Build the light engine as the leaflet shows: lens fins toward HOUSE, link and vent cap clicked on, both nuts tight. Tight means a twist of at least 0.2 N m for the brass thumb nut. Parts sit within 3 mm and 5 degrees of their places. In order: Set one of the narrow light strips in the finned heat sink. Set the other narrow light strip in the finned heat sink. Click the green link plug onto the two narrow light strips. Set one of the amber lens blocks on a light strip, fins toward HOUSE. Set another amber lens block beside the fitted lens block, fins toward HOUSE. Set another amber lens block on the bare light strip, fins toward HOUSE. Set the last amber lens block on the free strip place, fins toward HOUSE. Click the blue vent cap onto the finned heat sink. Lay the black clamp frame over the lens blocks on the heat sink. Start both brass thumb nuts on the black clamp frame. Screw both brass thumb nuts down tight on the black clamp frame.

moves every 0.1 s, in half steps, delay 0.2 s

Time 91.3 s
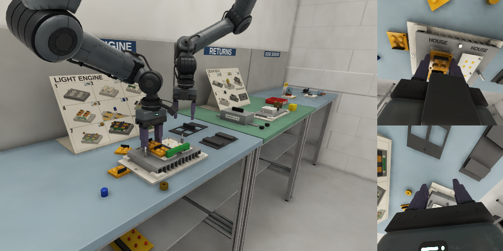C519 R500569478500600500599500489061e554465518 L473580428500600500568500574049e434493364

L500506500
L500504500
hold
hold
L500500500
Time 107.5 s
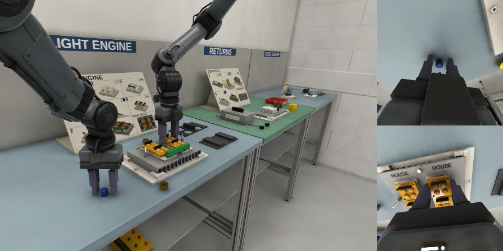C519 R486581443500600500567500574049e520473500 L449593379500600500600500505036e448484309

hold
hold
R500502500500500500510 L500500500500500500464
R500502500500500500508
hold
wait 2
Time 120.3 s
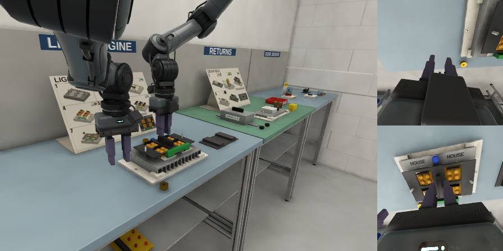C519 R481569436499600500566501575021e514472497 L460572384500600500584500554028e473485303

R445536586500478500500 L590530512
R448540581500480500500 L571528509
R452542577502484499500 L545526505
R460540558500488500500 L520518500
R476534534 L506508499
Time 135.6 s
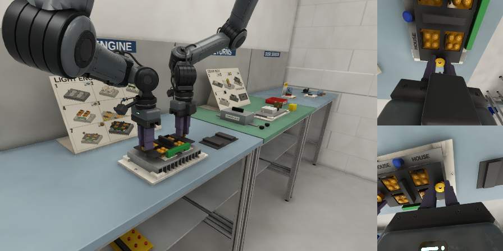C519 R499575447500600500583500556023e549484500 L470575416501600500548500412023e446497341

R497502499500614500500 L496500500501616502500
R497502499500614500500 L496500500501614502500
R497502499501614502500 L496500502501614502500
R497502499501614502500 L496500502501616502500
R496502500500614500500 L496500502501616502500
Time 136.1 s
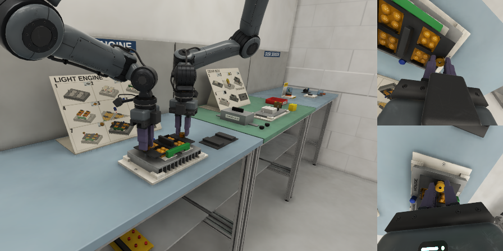C519 R499575447500600500592500462023e559490492 L470575415500600500453500412023e432492350

R496502500500614500500 L496500502502614499500
R496502502501614502500 L497500503502614499500
R496502502501614502500e539516444 L499500503500616500500
R496502502501614502500 L499500503500616500500
R496502502501614502500 L499500503502616499500
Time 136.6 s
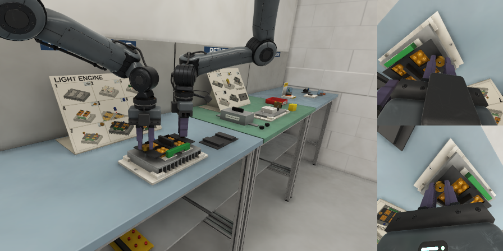C519 R499575447500600500507500400023e571496477 L470575415500600500400500502023e421484361

R496502502501614502500 L499500503502614499500
R497502503500614500500 L501500502500614500500
R497502503498614501500e526500459 L501500502500614500500
R497502503501614502500 L501500502500614500500
R499502503501614502500 L502500499500614500500
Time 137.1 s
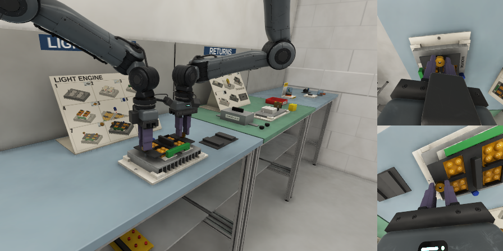C519 R499575447500600500414500448023e581499460 L470576415500600500458500591023e414476374

R499502503501606502510 L502500499500606500510
R498502505499572494500 L504500498504568505500
R499502503500528496500 L501500497502524504500
R498500501
hold
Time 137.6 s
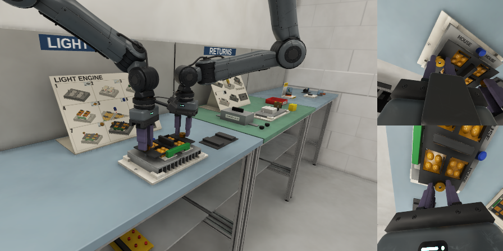C519 R499576447499600500404499529033e586498452 L470576416501600500539500592025e411467385

hold
R497500499500492500500 L501500502500492500500
R499500498500450500500 L501500502500452500500e503520472
R499500498500408500500 L500500500500408500500
R500500500499390498500e477504534 L499500498500388500500
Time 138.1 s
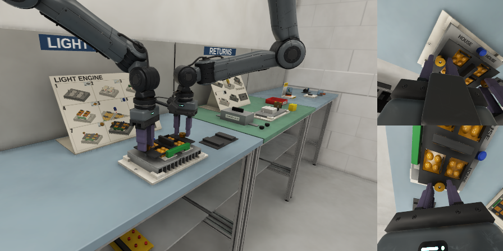C519 R499576447500600500402500522033e586498452 L470576416500600500532500595033e411468386

R500500500499386498500 L498500501501386502500
R498500496502386499500 L496502502498384501500
R501500502502386499500 L503502501499386498500
R498500501500386500500 L500500500500386500500
R499500498500386500500 L497500499500386500500
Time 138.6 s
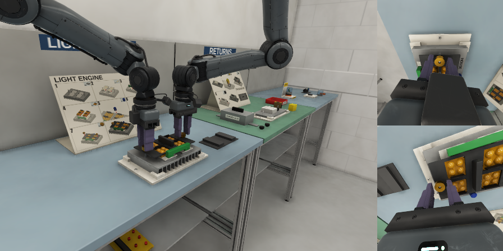C519 R499576447500600501433500425033e580498462 L470576416500600500433500574033e414477372

R500500500499388498500e455488567 L500500500500386500500
R500502500499388498500 L500500500498386501500
R501500502499388498500 L501500502500386500500
R502500499499388498500 L502502499500386500500
R499500498500386500500 L499500498500386500500
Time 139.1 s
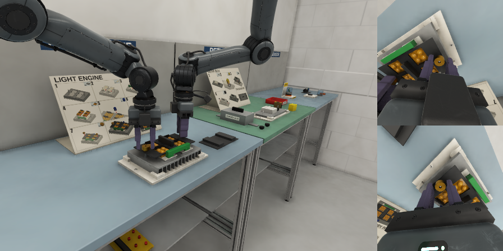C519 R499576447500600500537500407033e569495480 L470575416500600500404500473033e422485360

R498500501500386500500 L500500500501386502500
R500500500499388498500 L501500502500388500500
R501500497499388498500 L500500500500388500500e555528461
R499500498500386500500 L500500500498386501500
R500500500500386500500 L502500499500386500500
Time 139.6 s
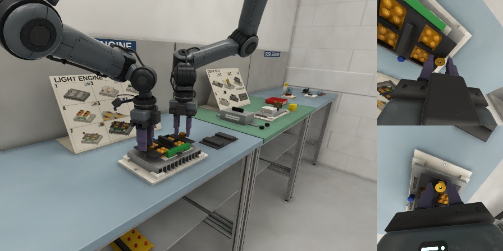C519 R499576447500600500600500491033e557489494 L470576416501600500480500402033e432492350

R500500500500386500500 L501500502501386502500
R499500498500386500500 L500500500500386500500
R500500500500386500500 L503500501500386500500
R500500500499388498500 L500500500500388500500
R500498500499388498500 L498500501500388500500
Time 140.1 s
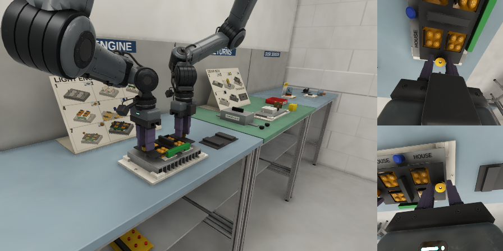C519 R499576447500600500543500590033e543480504 L470576415500600500586500448033e455499337

R499498498500386500500 L498498501501388502500
R500500500500386500500 L500498500501388502500
R500500500500386500500e446464512 L500500500500388500500
R500500500500386500500 L501500502500386500500
R500500500499386498500 L501500502501388502500
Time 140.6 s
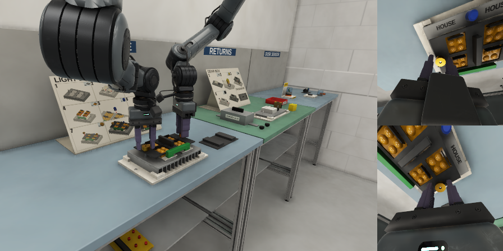C519 R499576447500600500448500585033e533474507 L470576415500600500590500543033e467499331

R499500498499386498500 L500500500501388502500
R497500499500388500500 L498500501501388502500
R500500500500388500500 L501498502500388500500
R502498499500394500467 L500500500500396500467
R508496483497432499500 L490498507499430503500
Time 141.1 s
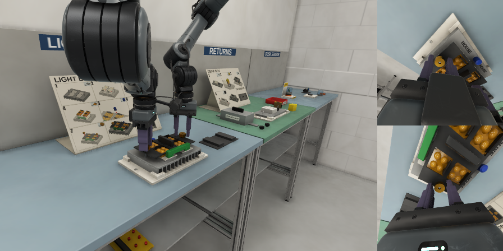C519 R499576448500600501400500492033e517463507 L470576415500600499503501600033e475498328

R498500501503478501500 L499502498496476500500
L498500501
R500500500500500500500
hold
hold
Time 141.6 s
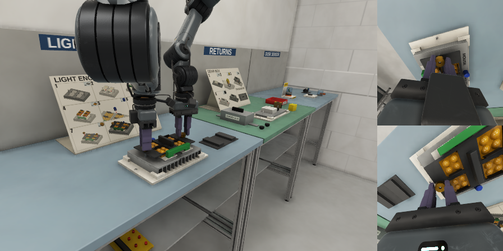C519 R499576447500600500412500453024e510458506 L470576415500600499463501593023e478498329

hold
R497500499500550500500 L500500500503550501500
R497500499500600500500 L500500500503598501500
R497500499498614501500 L500500500500614500500
R497500499498616501500 L500500500500616500500e469500504
R498500501498620496500 L502500499502618506500
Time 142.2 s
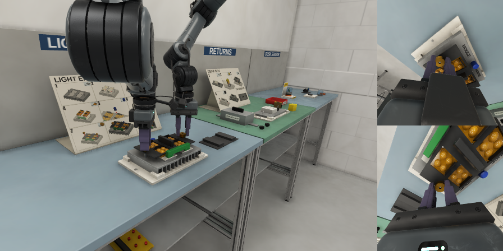C519 R499576447498600501400498496024e515462507 L469576416502600499510500600023e476498328

R498500501500618500500 L502500499500614500500
R498500501500616500500 L501500497500614500500
R500500500500614500500 L501500497500614500500
R500500500500614500500 L501500497500612500500
R500500500500614500500 L498500496498612501500e448500526
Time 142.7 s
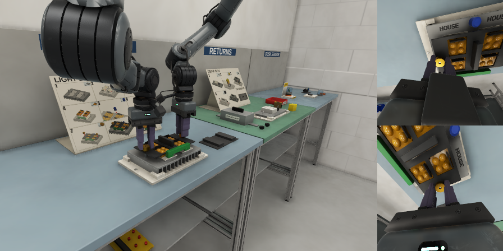C519 R499576447500600500455500589023e531472507 L470576416500600501594500535023e468499330

R500500500500612500500 L498500496499614503500
R500500500500614500500 L498498496501614502500
R499500498500614500500 L497498497501614502500
R499500498500614500500 L497498497501614502500
R499500498500614500500 L497498499499612503500
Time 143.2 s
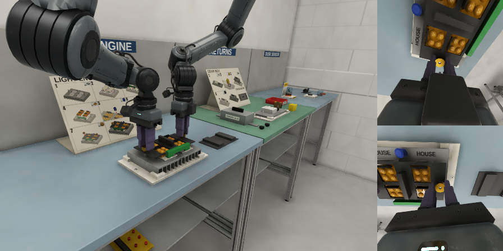C519 R499576447500600500560500580023e544481503 L470576416501600501573500432023e453498338

R499500498500614500500 L496498500501612502500
R499500498500614500500 L496498500501614502500
R497500499500612500500 L496498500501614502500
R497500499499612503500 L496498502501612502500
R497500499501614502500 L496498502500612500500
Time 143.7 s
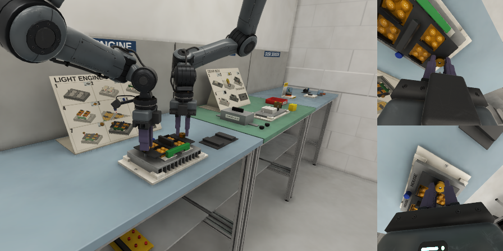C519 R499576447501600500599499483023e556488495 L470576415500600500472500404023e434493348

R496500500500614500500e537524454 L497498503500612500500
R496500500499614503500 L497498503503614501500
R496500500501614502500 L497498503502614499500
R496498502500614500500 L500498504500612500500
R496498502501614502500 L500498504500614500500
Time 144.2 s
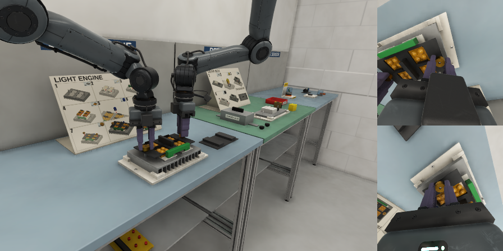C519 R499576447500600500529500404023e568495482 L470576415500600500402500482023e422485359

R496498502501614502500e538510442 L500498504502614499500e477474538
R496498502501614502500 L502498504502614499500
R497498503501614502500 L502498504502614499500
R497498503499614503500 L502498504500614500500
R497498503499614503500 L503498501500614500500
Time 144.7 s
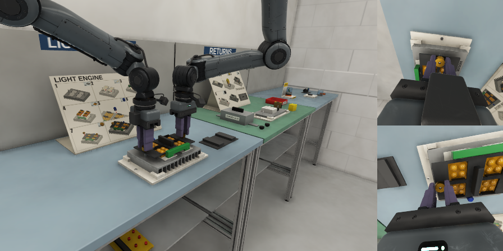C519 R499576447500600500428500431023e579499464 L470576415500600500439500579023e415478371

R497498503501612502500 L503498501500612500500
R500498504501604502510 L503498501499606498510
R499500507499572494500 L504498498504570505500
R500500504499528494500 L503498497502526506500
hold
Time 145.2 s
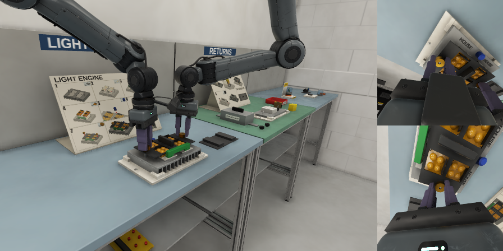C519 R499576447498600500403498524024e587497455 L469576416502600499535500594023e411468384

hold
R501500497 L500498500
R500500500500492500500e495500509 L499500503500490500500
R499500498500450500500 L501500502500450500500
R500500500500406500500 L500500500500408500500
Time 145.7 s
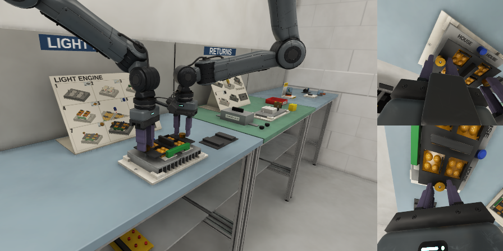C519 R499576447500600500404500529033e586498452 L470576415500600500539500592033e411467386

R500500500499390498500 L499500498500390500500e509538444
R499500498499386498500e474504535 L498500501500386500500
R499500494500384500500 L497502499497384499500
R500500504502384499500 L501500502500384500500
R500500500500386500500 L500500500500384500500
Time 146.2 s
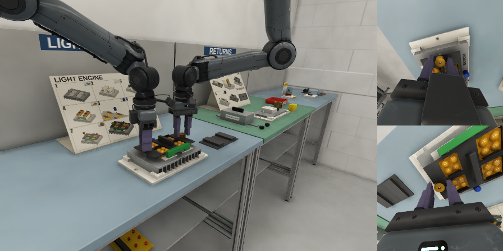C519 R499576447500600500419500442033e581499459 L470576415500600500451500587033e413475375

R499500498500388500500e460492565 L500500500500386500500
R501500502499388498500 L501500502500386500500
R501500502499388498500 L500500500500386500500
R499500498500386500500 L499500498498386501500
R500502500500386500500 L500502500498386501500
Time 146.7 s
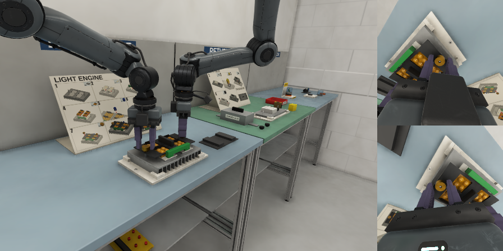C519 R499576447500600500516500401033e571497476 L470575416501600500400501495033e419483363

R500500500499388498500 L501500502501386502500
R502500499499386498500e453474548 L500500500501386502500
R499500498500386500500 L500500500500386500500
R500500500500388500500 L501500502500388500500e554526459
R502500499500388500500 L500500500500388500500
